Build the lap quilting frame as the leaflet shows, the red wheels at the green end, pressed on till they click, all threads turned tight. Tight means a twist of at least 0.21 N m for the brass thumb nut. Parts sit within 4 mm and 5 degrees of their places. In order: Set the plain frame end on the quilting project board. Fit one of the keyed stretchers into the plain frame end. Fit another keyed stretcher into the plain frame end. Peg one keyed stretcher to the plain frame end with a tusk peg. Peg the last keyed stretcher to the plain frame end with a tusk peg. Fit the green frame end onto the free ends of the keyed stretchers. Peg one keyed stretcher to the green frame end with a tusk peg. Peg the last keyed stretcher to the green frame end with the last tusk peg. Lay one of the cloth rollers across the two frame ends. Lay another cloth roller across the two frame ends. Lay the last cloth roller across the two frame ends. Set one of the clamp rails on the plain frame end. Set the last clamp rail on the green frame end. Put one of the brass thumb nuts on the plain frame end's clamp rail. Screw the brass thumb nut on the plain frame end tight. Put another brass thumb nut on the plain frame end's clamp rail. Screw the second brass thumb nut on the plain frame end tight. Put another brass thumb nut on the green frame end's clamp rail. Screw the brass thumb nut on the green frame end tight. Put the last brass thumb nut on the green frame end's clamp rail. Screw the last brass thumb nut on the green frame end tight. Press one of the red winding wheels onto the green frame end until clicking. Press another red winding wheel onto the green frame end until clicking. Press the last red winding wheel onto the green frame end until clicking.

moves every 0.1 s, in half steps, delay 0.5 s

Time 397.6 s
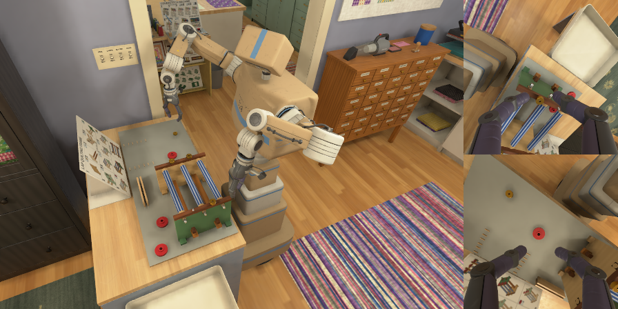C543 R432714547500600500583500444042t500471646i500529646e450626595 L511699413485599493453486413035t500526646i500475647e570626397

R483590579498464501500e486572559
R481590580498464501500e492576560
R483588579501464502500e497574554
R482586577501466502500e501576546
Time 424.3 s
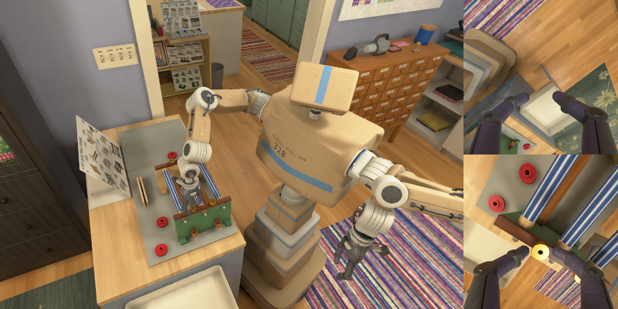C543 R469728414500600501546499589034t500474646i500525646e482636467 L586699341487599489481486403035t500526646i500475647e651627344

R504502509499388498500e511516477
R503502508500386497500e517510473
R503502508500384500500e520504470
R503500508500388500500
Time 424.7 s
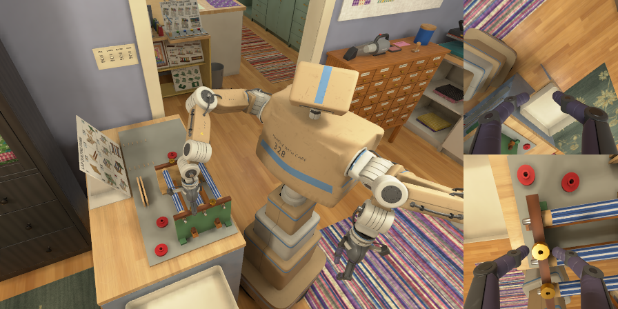C543 R469728414500600501456500590034t500474646i500525646e482636467 L586699341487599489481486403035t500526646i500475647e651627344

R503500508500396500500
R503500508499434498500
R503502508499474498500
R501502509500496500500
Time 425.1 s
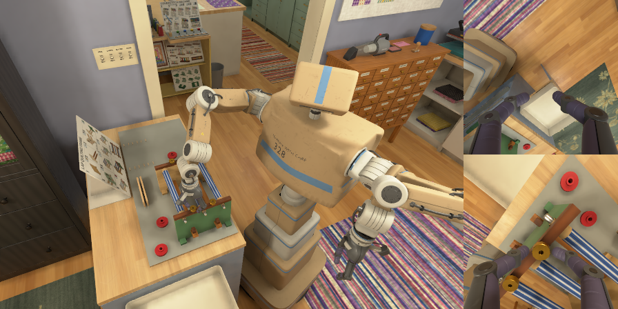C543 R469728414501600501407500538034t500474646i500525646e482635467 L586699341487599489481486403035t500526646i500475647e651627344

hold
Rt500504500i500496500
hold
R505502506500504500500t500504500
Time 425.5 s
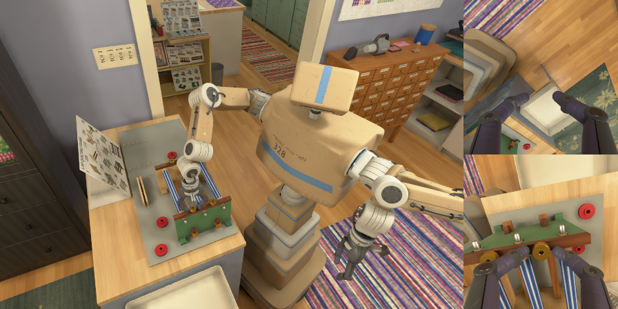C543 R469728414500600500402500478034t500474646i500525646e485631467 L586699341487599489481486403035t500526646i500475647e651627344

R503502508500506500500t500504500i500496500
R503502508500516500500t500504500i500496500
R503500508500552500500t500504500i500501500
R503502508500590500500t500502499i500496499
R503502508500610500500t500505498i500490497
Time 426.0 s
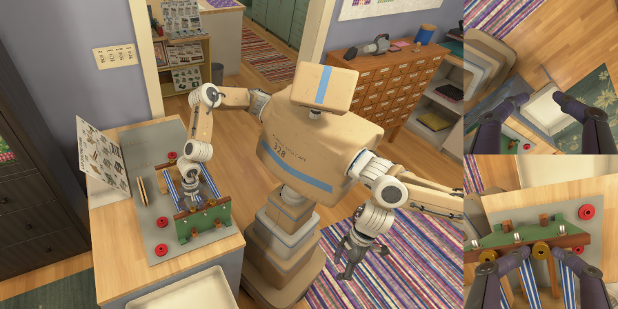C543 R469728414500600500402500478028t500478646i500522646e485631467 L586699341487599489481486403035t500526646i500475647e651627344

R504502509502614499500t500509497i500484495
R504504509502612499500t500509497i500486495
R504502509500614500500t500510496i500486495
R504502509501616502500
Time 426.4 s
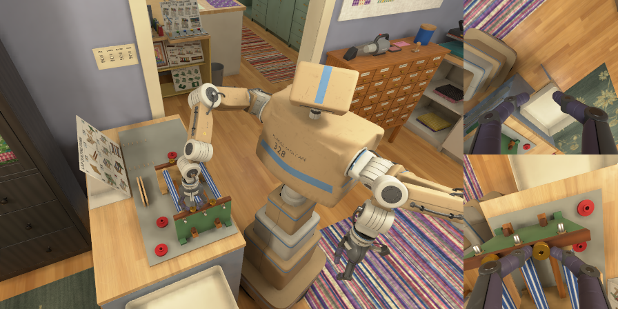C543 R469728414500600500400500495025t500480646i500521647e484632467 L586699341487599489481486403035t500526646i500475647e651627344

R504504509503616500500
R505502511502614499500t500510497e508530474
R505502511500612500500e512516476
R505502511501614502500e514514475
